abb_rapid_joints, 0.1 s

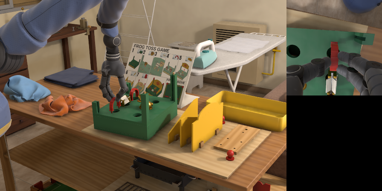R joints -15 125 -2 134 -50 12 65, 494 -487 162, 2 4 -100, 22 98 4, 11, tips 0 -17 176, 15 16 178, -15 16 178. Torso joints 659. Base. Camera -1088 -1122 807, 89 28 -35, 29 -96 -4
MoveAbsJ [-15.2,125.2,-1.8,133.8,-50.4,11.7,65.1], vmax, fine, tool0;
g_MoveTo 10.7;
Set_thumb [0.0,-17.2,176.2];
Set_index [15.2,16.1,178.0];
Set_middle [-15.2,15.9,178.2];
Set_torso [658.9];
Set_base [0.0,0.0,0.0];

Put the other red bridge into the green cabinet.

MoveAbsJ [-15.7,125.0,-1.8,133.8,-50.3,11.2,65.0], vmax, fine, tool0;
g_MoveTo 0.0;
Set_thumb [0.0,-4.7,170.9];
Set_index [15.2,5.3,174.1];
Set_middle [-15.2,5.8,174.6];
Set_base [0.0,0.2,0.0];
